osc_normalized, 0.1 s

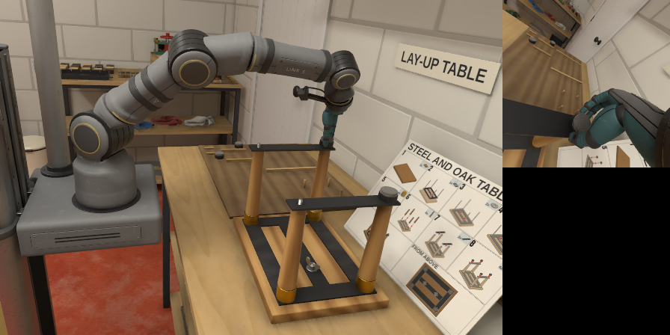R 595 -15 263, 0 -2 -100, 55 83 -1, 34, tips 14 15 105, 20 61 105, 5 62 105. Base. Camera 119 -835 571, 30 87 -40, 95 -29 9

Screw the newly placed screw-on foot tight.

[0.000, -0.004, 0.003, 0.000, -0.006, -0.051, 0.25, -0.001, 0.015, 0.001, -0.001, 0.014, 0.000, 0.000, 0.014, 0.000, 0.000, 0.000, 0.000]
